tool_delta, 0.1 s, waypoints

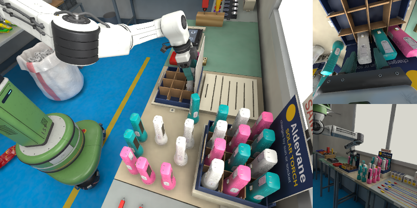R 99 506 566, 30 95 -10, 31 0 95, 51. Base. Camera 630, -8 78 62, 99 11 0

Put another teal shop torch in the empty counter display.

R499499477501500500500 B500500500
